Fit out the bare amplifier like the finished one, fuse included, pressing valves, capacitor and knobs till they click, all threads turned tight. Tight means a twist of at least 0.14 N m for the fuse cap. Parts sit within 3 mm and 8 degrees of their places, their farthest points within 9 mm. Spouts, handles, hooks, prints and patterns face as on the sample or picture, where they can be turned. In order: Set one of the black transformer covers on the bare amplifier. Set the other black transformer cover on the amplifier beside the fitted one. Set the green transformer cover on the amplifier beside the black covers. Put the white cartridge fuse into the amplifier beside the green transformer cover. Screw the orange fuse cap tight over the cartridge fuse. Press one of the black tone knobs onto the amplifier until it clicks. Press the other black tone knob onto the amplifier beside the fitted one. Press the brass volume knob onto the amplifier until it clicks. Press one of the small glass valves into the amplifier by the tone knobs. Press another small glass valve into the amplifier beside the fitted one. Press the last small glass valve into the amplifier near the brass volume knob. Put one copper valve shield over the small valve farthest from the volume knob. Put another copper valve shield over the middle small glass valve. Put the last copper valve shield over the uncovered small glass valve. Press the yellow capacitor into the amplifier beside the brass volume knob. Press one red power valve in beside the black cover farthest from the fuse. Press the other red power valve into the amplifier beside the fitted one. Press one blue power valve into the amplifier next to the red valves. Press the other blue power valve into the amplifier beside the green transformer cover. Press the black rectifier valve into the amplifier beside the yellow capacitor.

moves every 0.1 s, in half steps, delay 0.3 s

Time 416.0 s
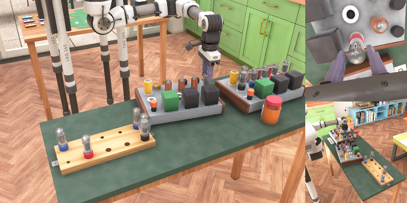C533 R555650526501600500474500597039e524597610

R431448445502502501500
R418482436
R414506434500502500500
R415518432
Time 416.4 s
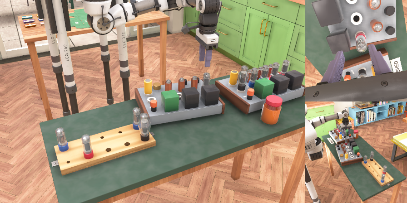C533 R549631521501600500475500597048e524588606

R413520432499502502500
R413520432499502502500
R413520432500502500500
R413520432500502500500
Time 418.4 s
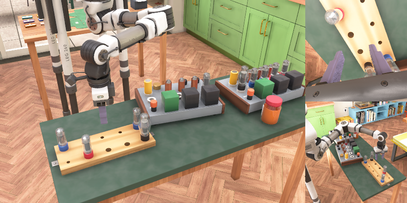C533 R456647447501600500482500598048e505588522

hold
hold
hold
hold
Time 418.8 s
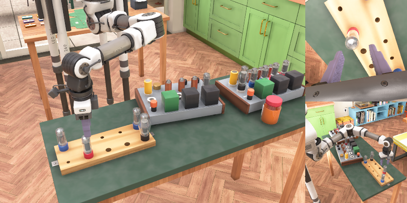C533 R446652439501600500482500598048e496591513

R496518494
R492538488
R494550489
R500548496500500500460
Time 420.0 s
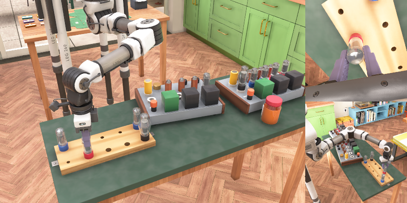C533 R445663437501600499482501598027e495597511

hold
R500482500
R502460501
R505432504
R510412508
R524406520
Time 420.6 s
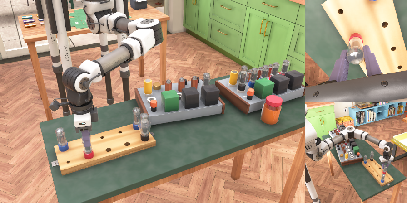C533 R445662437501600499482501598027e495596511

R538410534
R556430550
R569450559
R577470567
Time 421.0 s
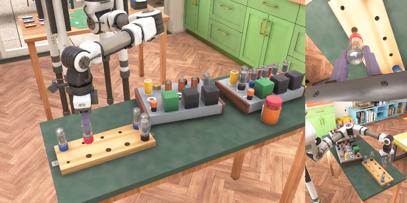C533 R446648438501600499482501598027e497587515

R580482570
R582490571
R582490571
R579488572
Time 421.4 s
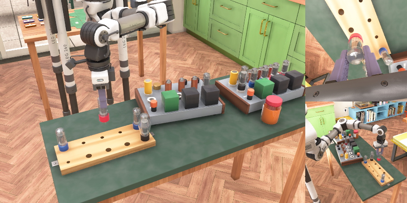C533 R459634450501600499482501598027e508581529

R579488572
R582488571
R582490571
R580490570
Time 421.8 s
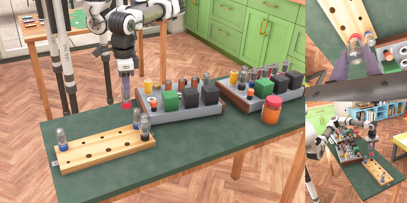C533 R477631465501600499482501598027e519580548

R582488571
R582488571
R580488570
R580488570
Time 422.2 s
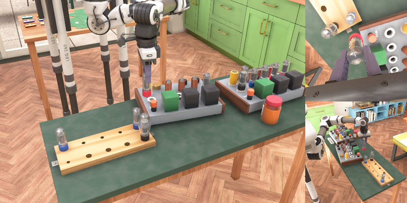C533 R494629481501600499482501598027e525581568

R582488571
R582490571
R580492570e488494570
R579508567e482486568
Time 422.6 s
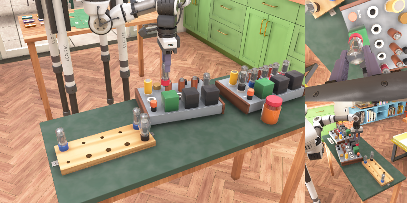C533 R511626496501600499482501598027e526583586

R573528565e485500561
R559558553
R540580535
R521578517
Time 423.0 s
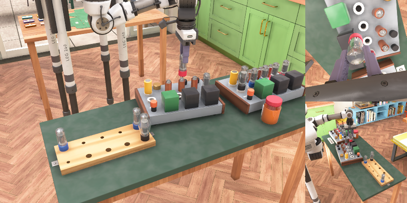C533 R531625514501600500482500598027e524583602

R508558507
R501532503
hold
hold
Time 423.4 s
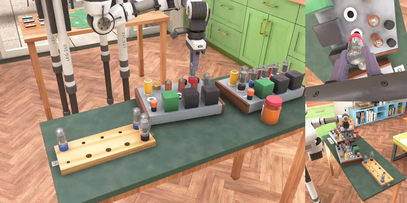C533 R540640522501600500482500598027e523590610

hold
R503518499
R503536499
R503538499
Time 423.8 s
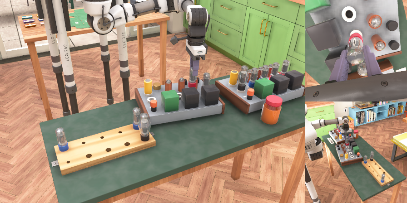C533 R541644522501600500482500598027e523592611

R500528500
R499524502
R498522499
R498524499
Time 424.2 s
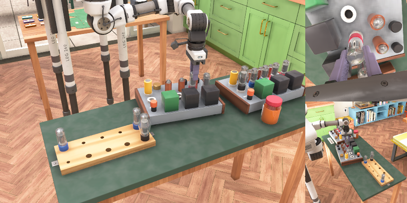C533 R541650522501600500482500598027e524595610

R498532499
R498532499
R498532499
hold
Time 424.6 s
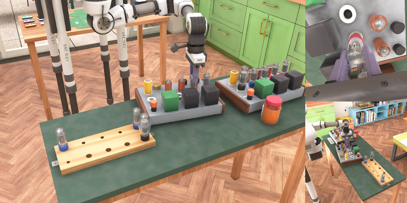C533 R541652522502600500482500598027e524596611

hold
R498514499
R498500499
R496496499
hold
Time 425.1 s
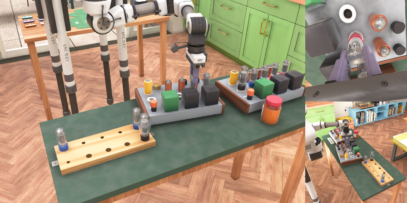C533 R541653522501600500482500598027e524596610

hold
R498496499502502501511
hold
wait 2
R498498499500500500500
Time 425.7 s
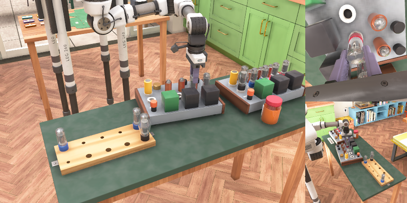C533 R541653522501600500482500598027e524596611

R500500500
hold
hold
hold
R498470499
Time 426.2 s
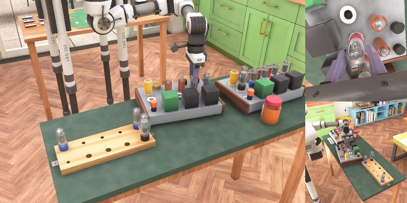C533 R541652522501600500482500598038e524596611

R497438497500498500509
R488414491
R477406482500498500500
R457420466500496500500
R437446452
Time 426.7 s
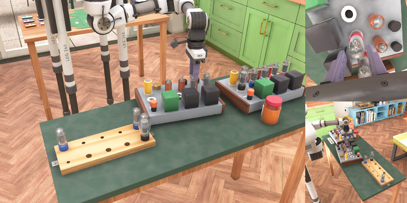C533 R541648522501600500482500598038e524592610

R424486442
R419518438502498501500
R418536436499496502500
R418538436499496502500
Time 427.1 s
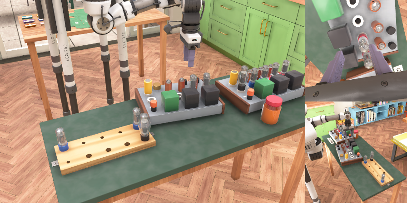C533 R532629515502600500480500598047e523583604

R418538436
R418538436500498500500
R417540438
R419540438498496499500
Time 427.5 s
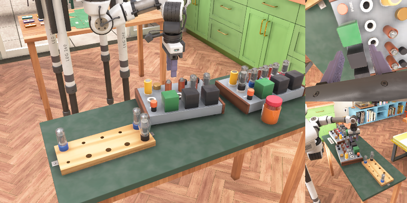C533 R514635501501600500478500597047e526583590

R419540438
R423540440499498502500
R441540453499498502500
R462536470
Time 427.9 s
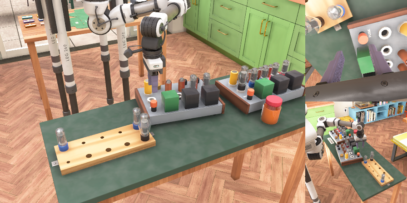C533 R497643487501600500476500597047e526584572

R482522486
hold
hold
hold
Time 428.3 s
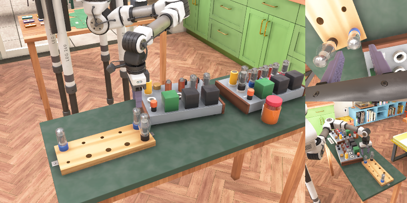C533 R484651478501600500474500597047e524587557

hold
R502522501
R503544499
R503550499
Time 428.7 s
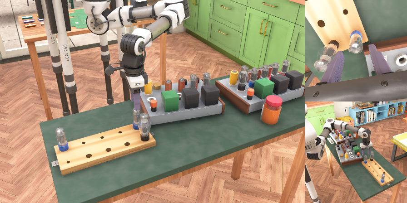C533 R483653477501600500474501597047e524587556

R500542500500500500460
R499526502500500500460
R500512500501500498460
hold
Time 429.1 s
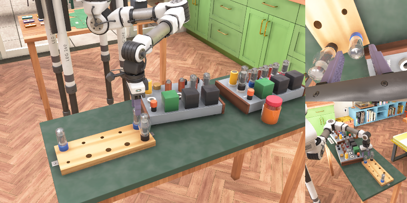C533 R483660476501600500474500597047e524591556

R500500500500500500464
hold
hold
hold
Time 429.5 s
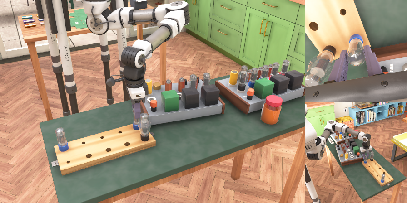C533 R483663476501600500474500597028e525592555

hold
R500480500
R502458501
R505430504
R511410511
